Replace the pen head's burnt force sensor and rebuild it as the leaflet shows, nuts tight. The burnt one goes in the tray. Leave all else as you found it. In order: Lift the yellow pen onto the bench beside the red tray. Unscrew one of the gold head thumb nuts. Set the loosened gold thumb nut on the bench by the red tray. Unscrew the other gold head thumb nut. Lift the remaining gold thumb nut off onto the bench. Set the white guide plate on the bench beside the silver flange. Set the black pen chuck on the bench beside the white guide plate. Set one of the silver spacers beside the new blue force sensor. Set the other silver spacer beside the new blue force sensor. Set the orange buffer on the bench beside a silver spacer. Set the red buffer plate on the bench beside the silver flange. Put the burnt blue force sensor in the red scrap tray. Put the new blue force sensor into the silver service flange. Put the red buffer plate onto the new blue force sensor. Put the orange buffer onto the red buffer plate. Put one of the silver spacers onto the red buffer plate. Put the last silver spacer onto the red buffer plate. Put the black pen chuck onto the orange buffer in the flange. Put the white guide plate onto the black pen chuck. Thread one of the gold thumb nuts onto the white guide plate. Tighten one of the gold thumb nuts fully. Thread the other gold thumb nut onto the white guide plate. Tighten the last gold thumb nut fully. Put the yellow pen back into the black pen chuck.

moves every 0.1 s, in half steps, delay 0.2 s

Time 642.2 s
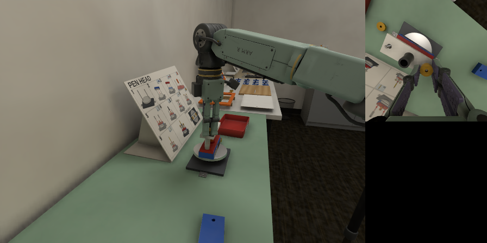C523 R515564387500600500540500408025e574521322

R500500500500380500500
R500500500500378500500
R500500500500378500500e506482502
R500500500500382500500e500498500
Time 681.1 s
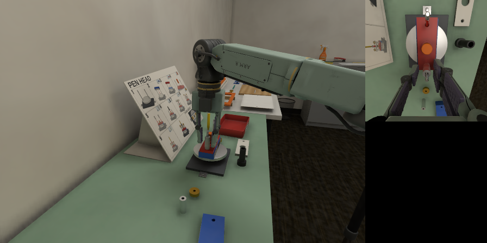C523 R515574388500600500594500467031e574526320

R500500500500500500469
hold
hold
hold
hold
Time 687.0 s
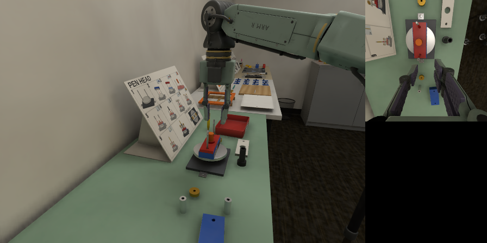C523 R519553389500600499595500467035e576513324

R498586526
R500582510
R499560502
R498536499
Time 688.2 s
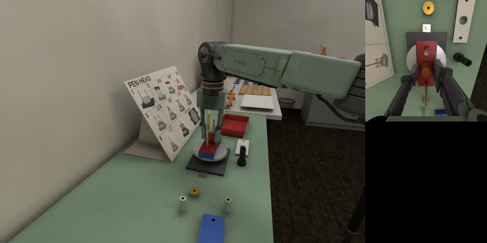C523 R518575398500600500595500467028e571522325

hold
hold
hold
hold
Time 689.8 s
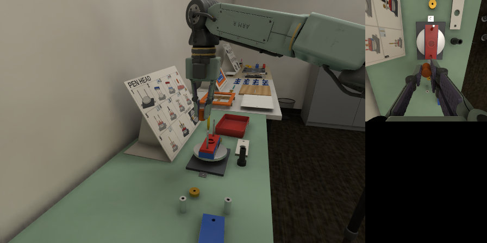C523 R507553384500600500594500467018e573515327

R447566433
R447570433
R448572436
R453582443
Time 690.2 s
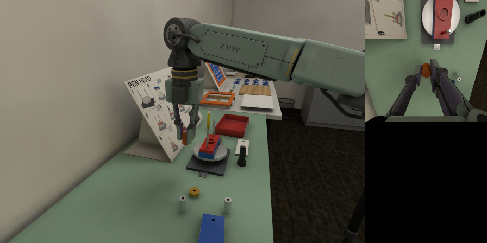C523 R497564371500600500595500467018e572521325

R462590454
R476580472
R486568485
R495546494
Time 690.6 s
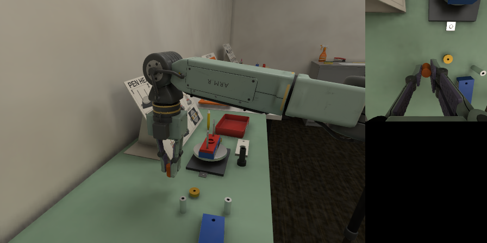C523 R486583358501600500595500467018e569533324

R500528497
R500510500
hold
hold
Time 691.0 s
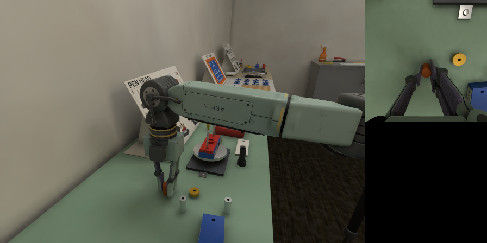C523 R485592356500600500595500467018e569536323

hold
R500500500500500500517
hold
hold
hold
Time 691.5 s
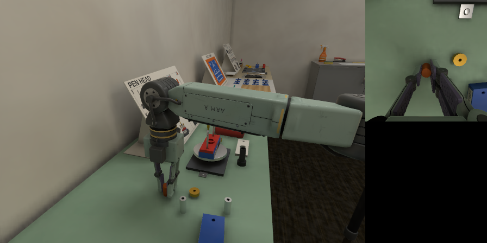C523 R485592357500600500595500467019e569536323

hold
hold
R500492500
R500478500
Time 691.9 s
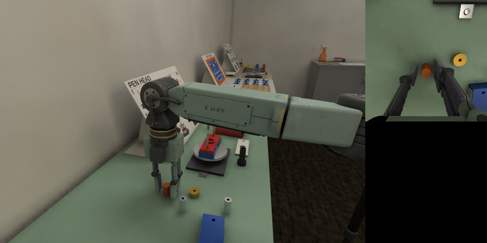C523 R485592357500600500595500467035e569536323

R504454505
R509428512
R519414522500500500521
R531412535
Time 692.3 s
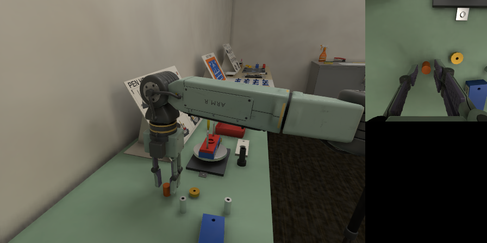C523 R486587357500600500595500467035e570533324

R537420547
R543424557
R548430560
R549430561
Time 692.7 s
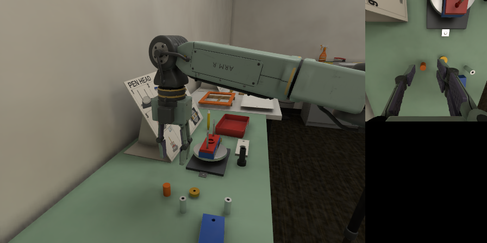C523 R493567366499600500595501467055e572522325

R551434563
R553440567
R556458569
R558480573
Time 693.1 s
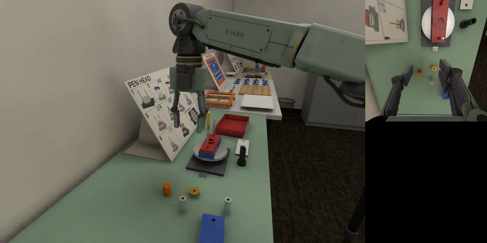C523 R503552379499600499595501467056e574514327

R552516564
R541554553
R528584536
R518600523
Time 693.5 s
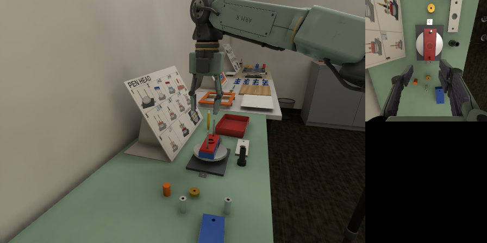C523 R515551393499600499595501467056e574513328

R509596512
R504586505
R502566501
R500546500
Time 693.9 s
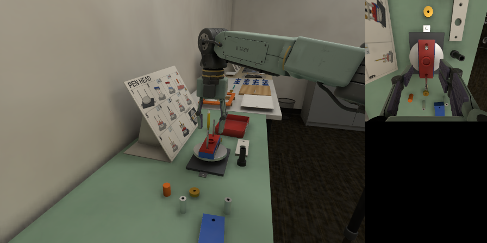C523 R518571398500600499595500467056e572521326

R498524499
hold
hold
R500500500500500500460
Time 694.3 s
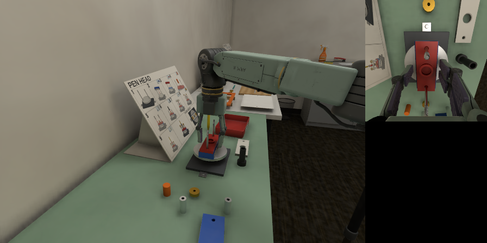C523 R518580398500600500595500467056e571524325

R500500500500500500460
R500500500500500500460
R500500500500500500460
R500500500500500500460
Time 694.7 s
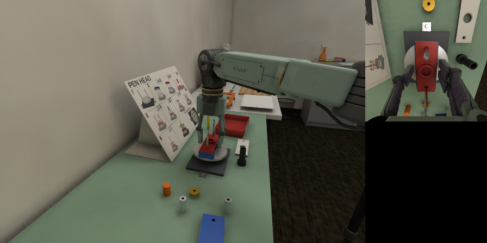C523 R518580398500600500595500467051e571524325

R500500500500500500490
R500500500500500500490
R500500500500500500490
hold
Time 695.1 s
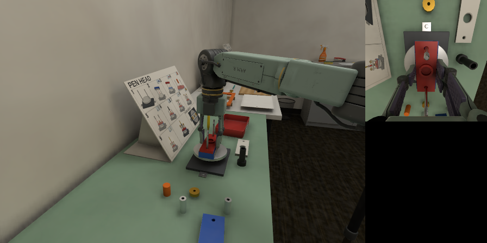C523 R518580398500600500595500467041e571524325

hold
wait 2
R500486500
R500468500
R500442500
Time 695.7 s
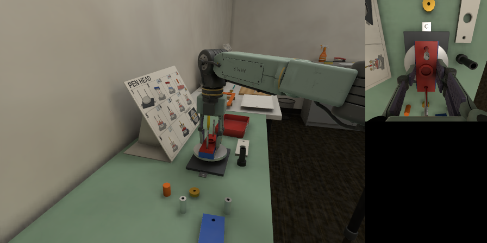C523 R518579398500600500595500467041e571524325

R500418500
R501404498
R502400497
R507410488
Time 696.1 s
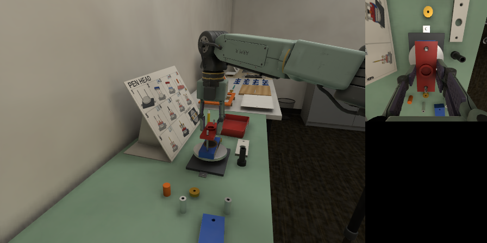C523 R519562398500600500595500467041e573517327

R512430474
R519470454
R524516441
R525552436
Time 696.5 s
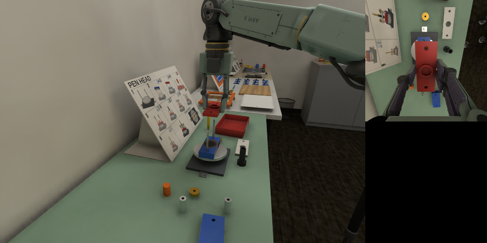C523 R521548392499600500595501467041e577510325

R525570439
R525580439
R524580441
R526580442
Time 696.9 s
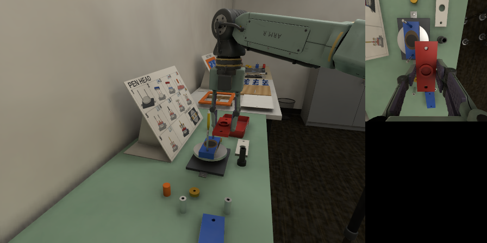C523 R527562378499600500595500467041e585518311

R525582443
R520586453
R513586465
R508576479
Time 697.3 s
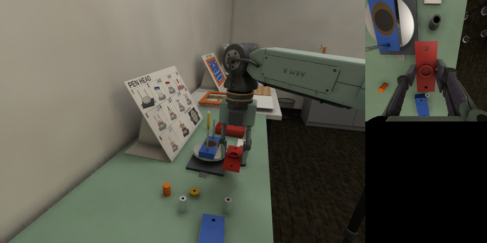C523 R532580367500600500595500467041e594528301

R506560489
R502538497
R501522498
R500508500
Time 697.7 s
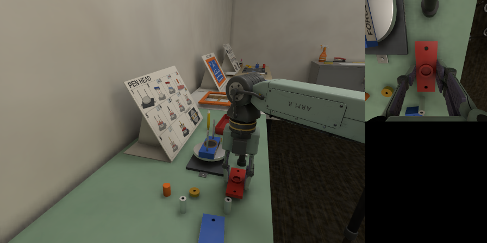C523 R533594364500600500595500467041e596535298

hold
hold
R500502500500500500515
hold
hold
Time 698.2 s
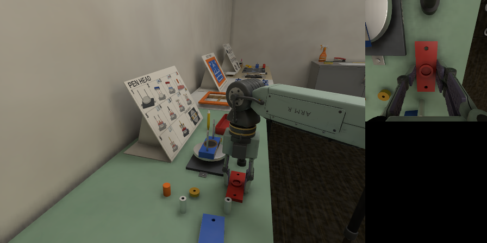C523 R533595364500600500595500467041e596535298

hold
hold
hold
R499492502
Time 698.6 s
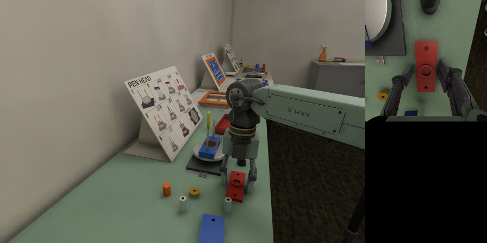C523 R533595364500600500595500467056e596535298

R499478502
R498454503500500500506
R498428506
R495410514
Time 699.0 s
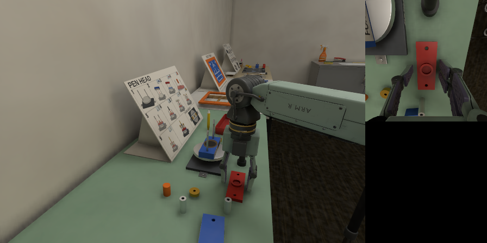C523 R533590364500600500595500467058e595533299

R491402523
R485406536
R480412547
R474422558
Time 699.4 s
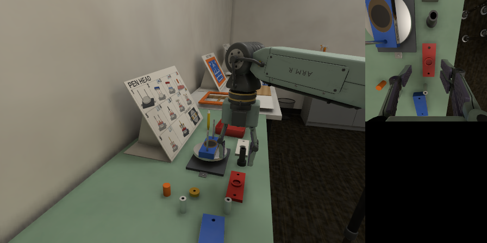C523 R531570369500600500595500467062e592523304

R472432569
R468448576
R467472578
R472510569
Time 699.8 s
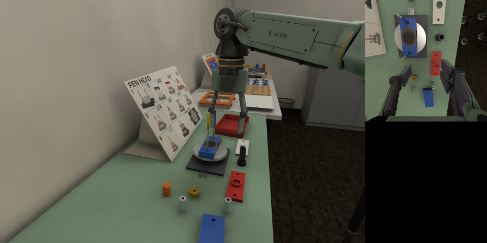C523 R525555383500600500595500467062e582514317

R475548557
R481578543
R487594528
R494594515
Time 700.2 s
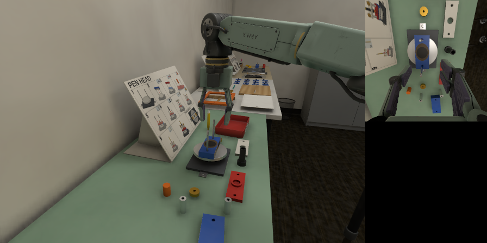C523 R519563396500600499595500468062e573517325

R498586506
R500566503
R500544500
R500524500
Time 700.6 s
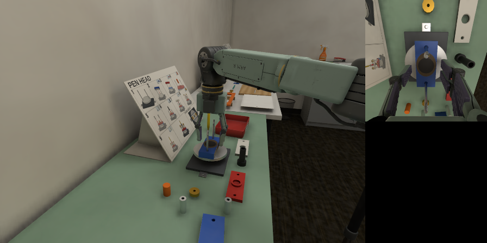C523 R519581398500600499595500467062e571525325

hold
hold
R500500500500500500460
R500500500500500500460
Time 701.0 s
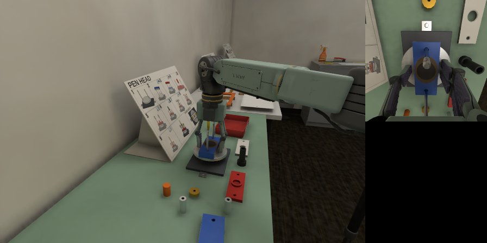C523 R519584398500600500595500467062e571527324

R500500500500500500460
R500500500500500500460
R500500500500500500460
R500500500500500500490
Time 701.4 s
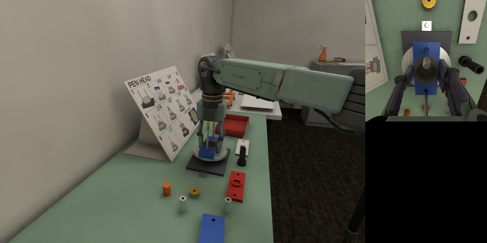C523 R519584398500600500595500467048e571527324

R500500500500500500490
R500500500500500500490
hold
hold
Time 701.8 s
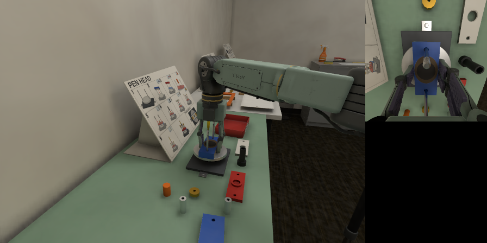C523 R519584398500600500595500467047e571527324

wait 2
R500484500
R500464500
R500432500
R500406500
R500390500
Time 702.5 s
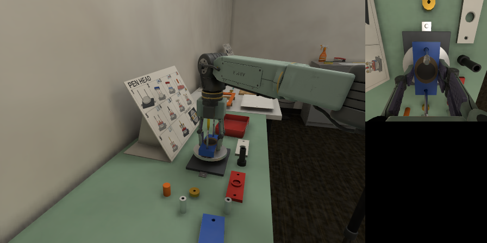C523 R519579398500600500595500467047e571523325

R502388501
R504388508
R510394517
R520412537
